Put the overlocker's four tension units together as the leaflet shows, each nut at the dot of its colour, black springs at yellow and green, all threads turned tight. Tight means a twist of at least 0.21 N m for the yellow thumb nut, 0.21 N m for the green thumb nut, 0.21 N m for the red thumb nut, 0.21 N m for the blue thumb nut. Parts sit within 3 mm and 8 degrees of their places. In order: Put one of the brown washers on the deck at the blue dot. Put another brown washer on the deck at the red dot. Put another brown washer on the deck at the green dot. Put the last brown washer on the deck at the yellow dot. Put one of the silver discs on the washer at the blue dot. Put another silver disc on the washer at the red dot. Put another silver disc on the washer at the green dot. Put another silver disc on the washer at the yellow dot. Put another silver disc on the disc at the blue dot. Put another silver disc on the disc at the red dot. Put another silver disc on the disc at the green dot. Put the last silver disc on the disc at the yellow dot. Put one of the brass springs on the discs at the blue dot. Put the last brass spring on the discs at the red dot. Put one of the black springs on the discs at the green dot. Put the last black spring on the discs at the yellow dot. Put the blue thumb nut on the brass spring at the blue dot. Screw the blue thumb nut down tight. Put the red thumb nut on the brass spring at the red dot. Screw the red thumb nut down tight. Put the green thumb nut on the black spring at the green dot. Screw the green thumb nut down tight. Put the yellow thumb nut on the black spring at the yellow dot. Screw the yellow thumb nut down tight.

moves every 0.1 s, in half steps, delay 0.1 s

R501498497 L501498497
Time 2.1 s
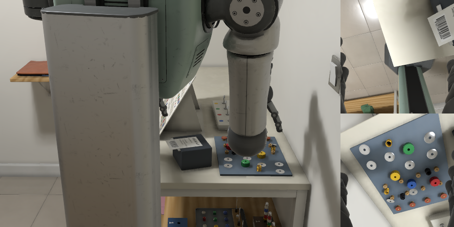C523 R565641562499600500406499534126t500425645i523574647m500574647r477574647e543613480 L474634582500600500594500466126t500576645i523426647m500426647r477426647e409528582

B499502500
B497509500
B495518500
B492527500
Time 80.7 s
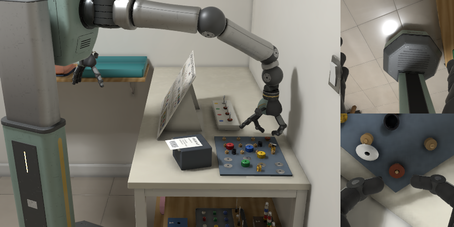C523 R591675619501600500421500562030t500475629i523603629m500523631r477602629e529563595 L396661747500600500590500456126t500576645i523426647m500426647r477426647e331555754

R496518500
R498516500
R498510500
hold
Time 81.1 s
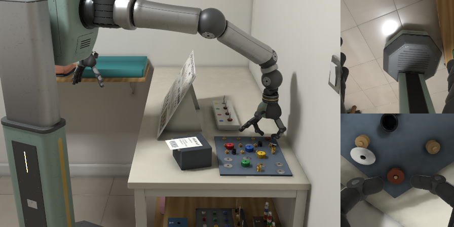C523 R590678619501600500421500562030t500475629i523603629m500523631r477602629e530564597 L396661747500600500590500456126t500576645i523426647m500426647r477426647e331555754

R498500498
Rt500502500m500498500
Rt500505500m500495500
Rm500495500
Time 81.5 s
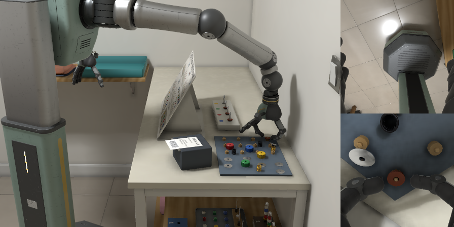C523 R591679619501600500421500561030t500475629i523603629m500523631r477602629e530565597 L396661747500600500590500456126t500576645i523426647m500426647r477426647e331555754

Rt500504500m500495500
Rt500503500m500495500
Rt500503500m500495500
Rt500503500m500495500
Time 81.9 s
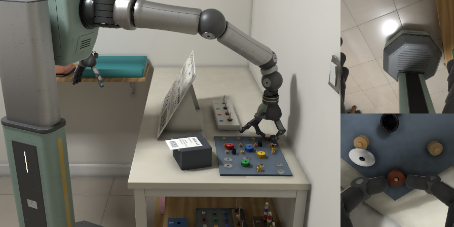C523 R591679619501600500421500561019t500480629i523603629m500517631r477602629e530565597 L396661747500600500590500456126t500576645i523426647m500426647r477426647e331555754

Rt500504500m500495500
Rt500500499m500498499
Rt500502498i500497502m500495497r500498502
R496496498t500502497i500494505m500494496r500494505
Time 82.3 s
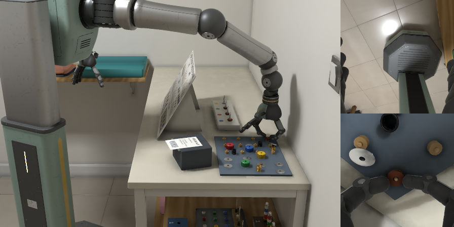C523 R591679619501600500421500561015t500482630i523603629m500514632r477602629e530565597 L396661747500600500590500456126t500576645i523426647m500426647r477426647e331555754

R496490498t500504498i500494505m500493497
R498482500i500494505m500494497r500494505
R498476500i500494505r500494505
R496474500i500493505r500494505
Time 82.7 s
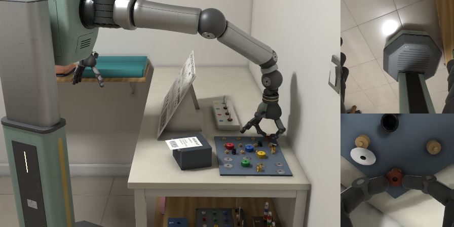C523 R591678619501600500421500562015t500481630i523597634m500513631r477597634e530564596 L396661747500600500590500456126t500576645i523426647m500426647r477426647e331555754

R496476500i500493504
R496482498
R496490498t500505497i500494503r500499500
Ri500494503
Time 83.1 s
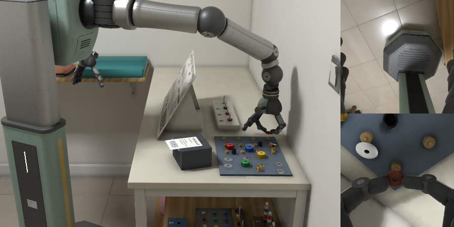C523 R590673619501600500421500562015t500481630i523588639m500513631r477591638e529563594 L396661747500600500590500456126t500576645i523426647m500426647r477426647e331555754

R498496500
Rt500504498i500497502r500496502
R498496500r500494504
R498488500
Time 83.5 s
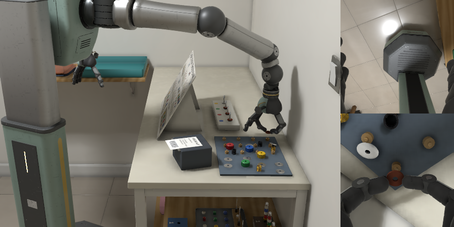C523 R590673619501600500421500562015t500481630i523583642m500513631r477590638e529563594 L396661747500600500590500456126t500576645i523426647m500426647r477426647e331555754

R496474500r500495503
R494454506r500498501
R491442516
R480446547500498500500
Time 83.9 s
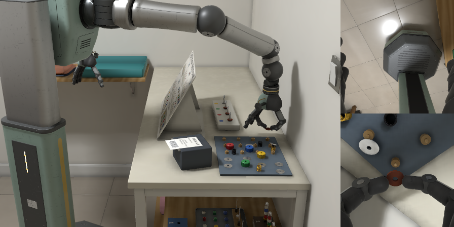C523 R590668620501600500421500562015t500481630i523583643m500513631r477584643e529561591 L396661747500600500590501456126t500576645i523426647m500426647r477426647e331555754

R471460575500496500500r500499500
R466476593498494500500
R464486598498492500500
R464490600500492500500
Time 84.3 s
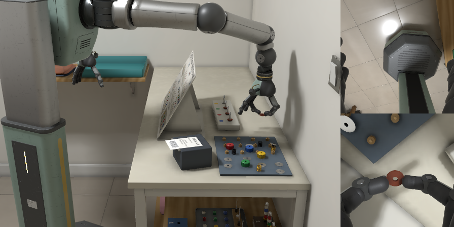C523 R585659634501600500420501559015t500481630i523582643m500513631r477583643e529559593 L396661747500600500590500456126t500576645i523426647m500426647r477426647e331555754

R464490596500492502500
R464490596500490502500
R464490596500490500500
R464490596502492500500
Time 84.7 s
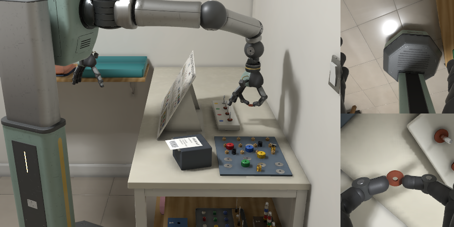C523 R579658653500600500416500555015t500481630i523582643m500513631r477582643e531559604 L396661747500600500590501456126t500576645i523426647m500426647r477426647e331555754

R464488598502492500500e505494572
R466490594500492500500e501492580
R464488598500492500500
R464490596500494498500
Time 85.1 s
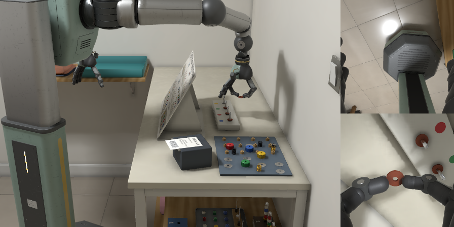C523 R571656677500600500412500548015t500481630i523582643m500513631r477582643e532558619 L396661747500600500590501456126t500576645i523426647m500426647r477426647e331555754

R464492596500494498500
R466494595
R468502589
R473522567
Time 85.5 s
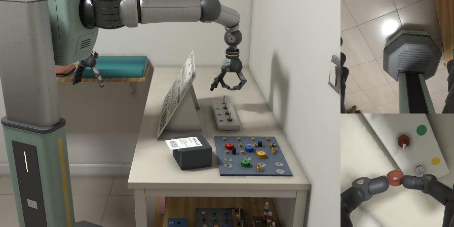C523 R564655696501600500411501545015t500481630i523582643m500513631r477582643e529558637 L396661747500600500590500456126t500576645i523426647m500426647r477426647e331555754

R484540541
R493538514
R496526502
R498512496
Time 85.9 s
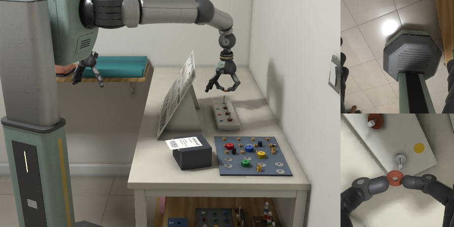C523 R560662709501600500411501545015t500481630i523582643m500513631r477582643e526563648 L396661747500600500590500456126t500576645i523426647m500426647r477426647e331555754

hold
hold
hold
R490500504
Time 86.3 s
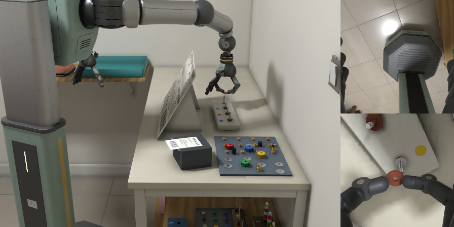C523 R560664709501600500411501545015t500481630i523582643m500513631r477582643e525564648 L396661747500600500590500456126t500576645i523426647m500426647r477426647e331555754

R486504507
R488504504
R494502500
R498502498
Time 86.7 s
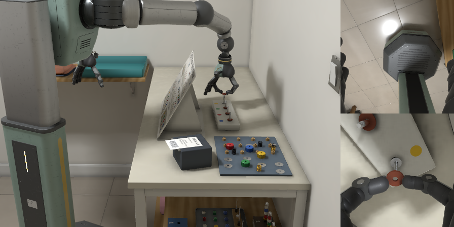C523 R558665710501600500411501545015t500481630i523582643m500513631r477582643e525564649 L396661747500600500590500456126t500576645i523426647m500426647r477426647e331555754

R498502498
R498502498
R498504498
R498504498
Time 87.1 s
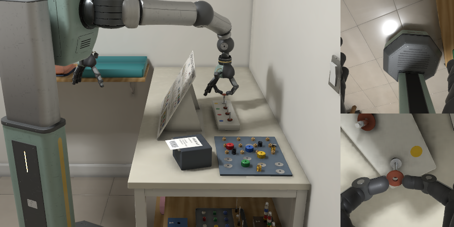C523 R558666710501600500411501545015t500481630i523582643m500513631r477582643e525565649 L396661747500600500590500456126t500576645i523426647m500426647r477426647e331555754

R496504498
hold
hold
hold
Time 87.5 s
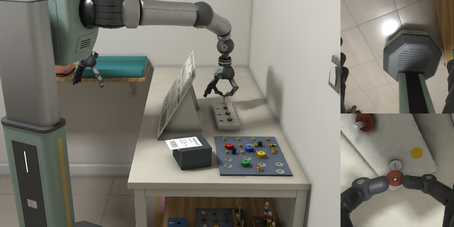C523 R558667710501600500411501545015t500481630i523582643m500513631r477582643e525565650 L396661747500600500590500456126t500576645i523426647m500426647r477426647e331555754

R498508498
R498520498
R498526498
R498524498
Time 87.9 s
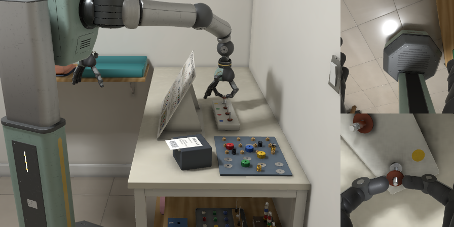C523 R558670710501600500411501545014t500481629i523582643m500513631r477582643e524567650 L396661747500600500590500456126t500576645i523426647m500426647r477426647e331555754

R498518498
R498512498m500496498
Rt500501499m500498499
Rt500499500m500501500
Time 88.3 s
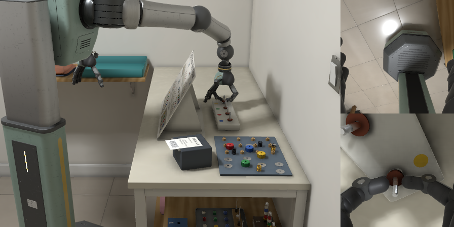C523 R558674710501600500411501545014t500481629i523582643m500513631r477582643e523570652 L396661747500600500590500456126t500576645i523426647m500426647r477426647e331555754

hold
Rt500498500m500501500
R496498498t500498500i500501499m500502500r500501499
Rt500495500i500510494m500506500r500510494
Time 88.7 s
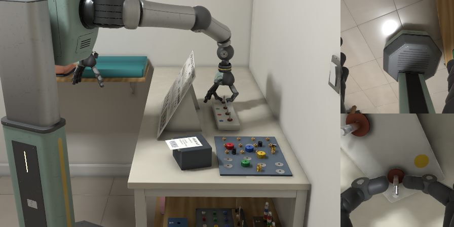C523 R558674710501600500411501545015t500481629i523582643m500514631r477582643e523570652 L396661747500600500590500456126t500576645i523426647m500426647r477426647e331555754

Rt500494500i500513492m500509500r500513492
Ri500513492r500512492
Rt500498500i500510492r500510493
Ri500508494r500508494
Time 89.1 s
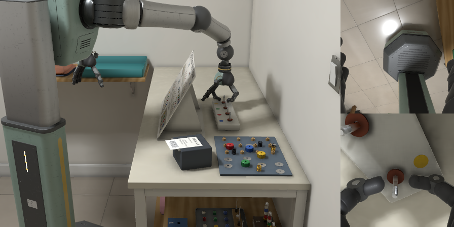C523 R558675710501600500411501545029t500475629i523595635m500522631r477595635e523570652 L396661747500600500590500456126t500576645i523426647m500426647r477426647e331555754

Ri500506495
Rr500504497
hold
Ri500502498
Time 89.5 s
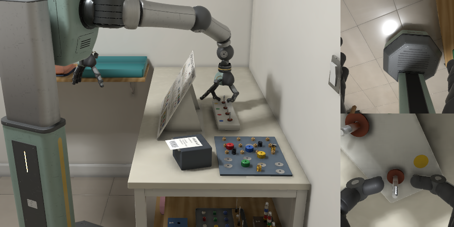C523 R558675710501600500411501545030t500475629i523601630m500523631r477601630e523570652 L396661747500600500590500456126t500576645i523426647m500426647r477426647e331555754

hold
hold
R498484498
R496468498
R496444498
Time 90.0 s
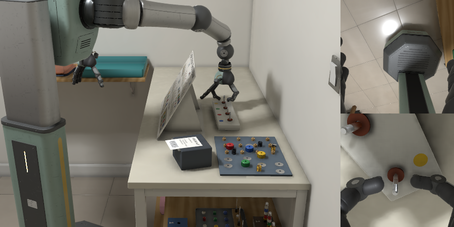C523 R558673710501600500411501545030t500475629i523601631m500523631r477603629e523569651 L396661747500600500590500456126t500576645i523426647m500426647r477426647e331555754

R498424492
R498418460e524452451
R497428426e529456417
R500454396e526472393
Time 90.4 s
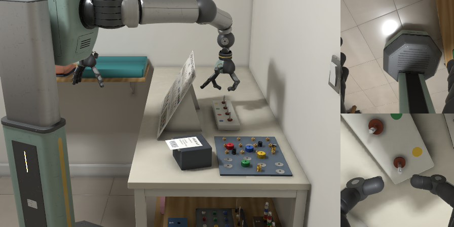C523 R558658705501600500411501545030t500475629i523601631m500523631r477603629e527561644 L396661747500600500590500456126t500576645i523426647m500426647r477426647e331555754

R499486382e519490389
R501500376
R501502378
R499502378
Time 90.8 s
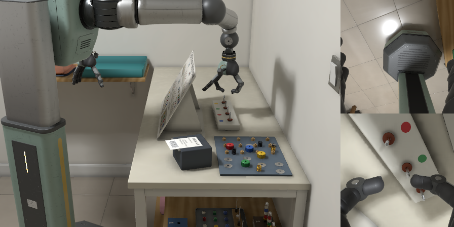C523 R559654679501600500411501545030t500475629i523601631m500523631r477603629e532557618 L396661747500600500590500456126t500576645i523426647m500426647r477426647e331555754

R499502378
R499502378
R497504378
R493502378500498500500
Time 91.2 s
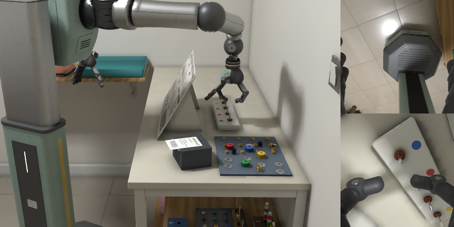C523 R559655653501600500411501545030t500475629i523601631m500523631r477603629e529559593 L396661747500600500590500456126t500576645i523426647m500426647r477426647e331555754

R489502378500492500500
R485502381500478500500e452506410
R479504377498460500500
R475502377498444500500
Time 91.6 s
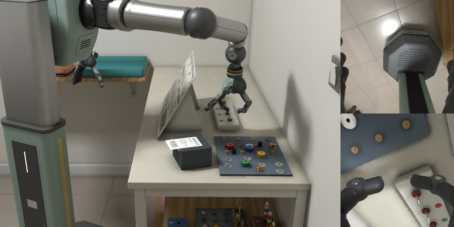C523 R557656626501600501406501534030t500475629i523601631m500523631r477603629e519560571 L396661747500600500590500456126t500576645i523426647m500426647r477426647e331555754

R475502381500436500500e443472428 Le502500498
R475502381500432500500e441460436
R475502379498430500500e439468440
R475502379500432500500
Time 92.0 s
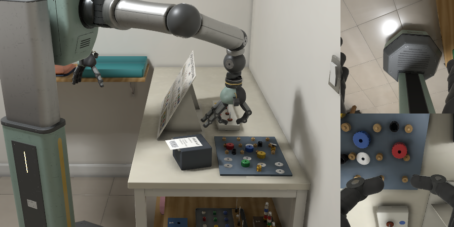C523 R552658600500600500401501486030t500475629i523601631m500523631r477603629e506555554 L396661747500600500590500456126t500576645i523426647m500426647r477426647e331555754

R477504381500438498500
R477518385500452498500
R478536395500466500500e463492476
R485556435500482500500e488514491
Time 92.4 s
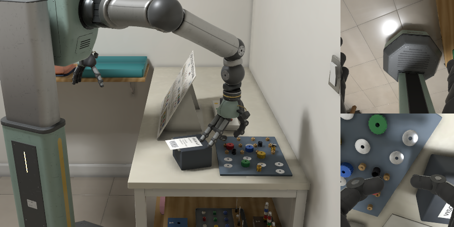C523 R548661574501600501415501448030t500475629i523601631m500523631r477603629e493549544 L396661747500600500590500456126t500576645i523426647m500426647r477426647e331555754

R493570474e512526505
R498558494e518522509
R498536498e514518509
R496514498
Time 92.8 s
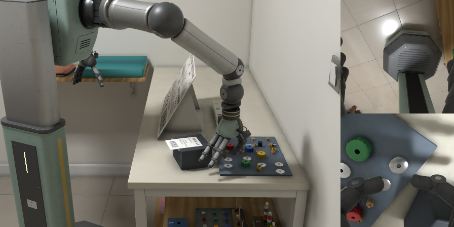C523 R547673568501600501417501444030t500475629i523601631m500523631r477603629e493553543 L396661747500600500590500456126t500576645i523426647m500426647r477426647e331555754

hold
hold
hold
hold
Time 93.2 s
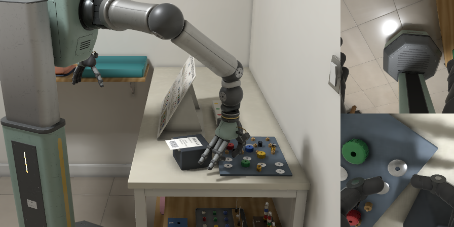C523 R546675568501600500417501444030t500475629i523601631m500523631r477603629e494554543 L396661747500600500590500456126t500576645i523426647m500426647r477426647e331556754

hold
R498500500
R498500500
hold
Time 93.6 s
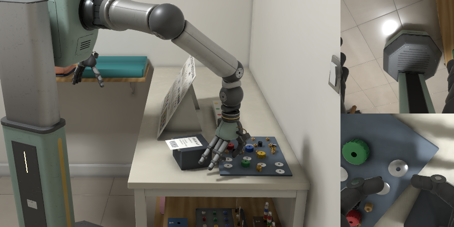C523 R547675568501600500417501444030t500475629i523601631m500523631r477603629e494554544 L396661747500600500590500456126t500576645i523426647m500426647r477426647e331556754

R498498500
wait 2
R496510500
R496520498
R498526498
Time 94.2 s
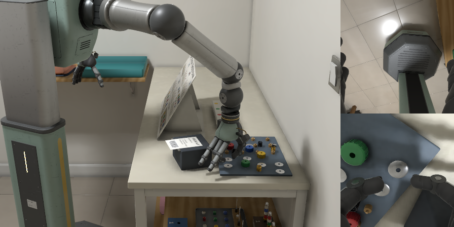C523 R546677568501600500417501444030t500475629i523601631m500523631r477603629e494554544 L396661747500600500590500456126t500576645i523426647m500426647r477426647e331556754

R498524500
R498518500
R496514500
R496508498
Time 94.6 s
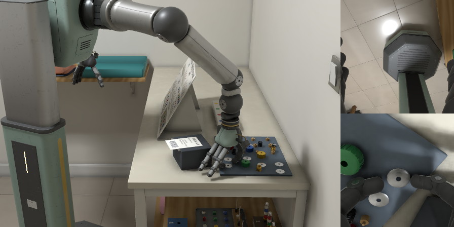C523 R546682568501600500417501444030t500475629i523601631m500523631r477603629e497556546 L396661747500600500590500456126t500576645i523426647m500426647r477426647e331556754

R498506500
Rm500501501
Rt500499500
hold
hold
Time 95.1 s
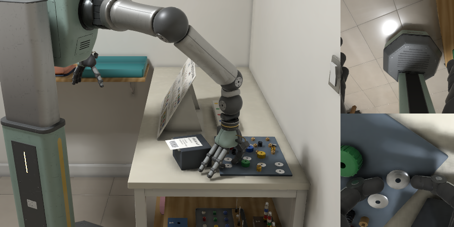C523 R546682568501600500417501444030t500475629i523601631m500523630r477603629e497557546 L396661747500600500590500456126t500576645i523426647m500426647r477426647e331556754

R498502500t500499501m500501502
R498500500t500501501i500502498m500500502
Rt500505501m500496502
Rm500496501
hold
Rt500503500m500495500
Rt500503500
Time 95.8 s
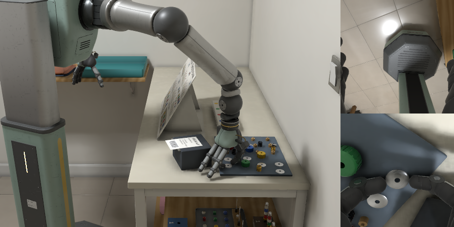C523 R546682568501600500417501444026t500478629i523600631m500521630r477603629e497556546 L396661747500600500590500456126t500576645i523426647m500426647r477426647e331556754

Rm500496500
Rt500498500m500499500
Rt500500499i500501499m500496499r500498501
Rt500501499i500497502m500495498r500495504
R498500500t500502499i500495504r500494505
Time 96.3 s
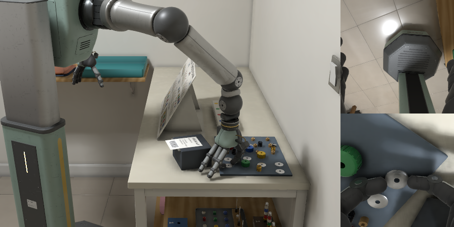C523 R546682568501600500417501444022t500479628i523600632m500519630r477601630e497557546 L396661747500600500590500456126t500576645i523426647m500426647r477426647e331556754

R498492500i500495504r500494505
R498484498i500497502r500494505
R498476498t500503499m500496499r500494505
R498472498r500493505e490494492
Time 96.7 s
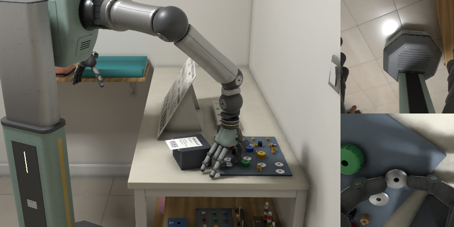C523 R546680568501600500417501444021t500479628i523591639m500518629r477594636e497556545 L396661747500600500590501456126t500576645i523426647m500426647r477426647e331556754

R498468500i500501499r500496503e490494494
R498468500r500499501e492492496
R496480498
hold
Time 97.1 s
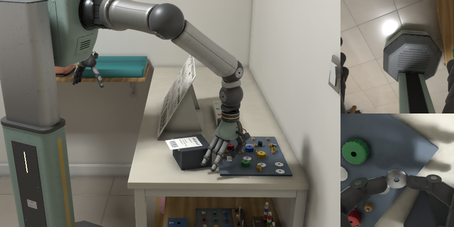C523 R546674568501600500417501444021t500479629i523587641m500518630r477591639e494554544 L396661747500600500590500456126t500576645i523426647m500426647r477426647e331556754

hold
R500498500
R500496500
R498486500
